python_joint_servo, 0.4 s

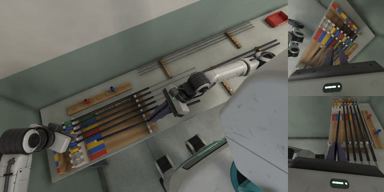R joints 61 36 -74 124 -106 54 6, 352 74 99, 4 74 -67, 97 -19 -14, 11. L joints 119 77 -109 107 94 -87 -22, 450 407 169, 20 -2 -98, 76 63 14, 20. Torso joints 268. Base. Camera 201 147 775, 37 -13 -92, -50 -86 -8
right.servo_j([1.070, 0.627, -1.287, 2.157, -1.854, 0.935, 0.102])
right.gripper.move(0.011)
left.servo_j([2.082, 1.345, -1.901, 1.860, 1.649, -1.517, -0.388])
left.gripper.move(0.020)
torso.move(0.268)
base.move(0.000, 0.000, 0.000)

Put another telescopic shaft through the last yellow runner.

right.servo_j([1.062, 0.462, -1.323, 2.061, -1.977, 0.947, 0.199])
right.gripper.move(0.000)
left.servo_j([2.082, 1.346, -1.901, 1.859, 1.650, -1.516, -0.390])
